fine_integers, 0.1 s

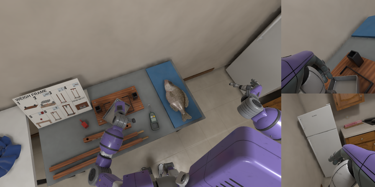R 423 -445 1231, 78 -7 -62, -6 -100 3, 96, tips 15 -12 123, 21 106 124, 4 106 125, -13 107 122. L 520 206 896, 16 4 -99, -98 12 -16, 26, tips 16 -26 124, 23 -68 125, 6 -67 125, -10 -40 66. Base. Camera 164 180 1946, 39 -11 -92, -21 -98 3
42308,-44489,123108,27740,-655,13492,9600,1494,-1204,12306,2112,10564,12424,395,10632,12533,-1255,10668,12163,51985,20602,89584,-19897,22273,-1164,2580,1627,-2628,12444,2262,-6754,12483,622,-6661,12529,-1011,-4049,6602,0,0,0

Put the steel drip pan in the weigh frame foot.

42306,-44496,123171,27734,-651,13509,9600,1492,-1201,12307,2112,10562,12425,393,10631,12533,-1256,10666,12164,51882,20172,88298,-21611,19775,338,2480,1615,-2644,12439,2360,-6656,12583,616,-6727,12520,-1012,-4067,6595,-17,10,-1
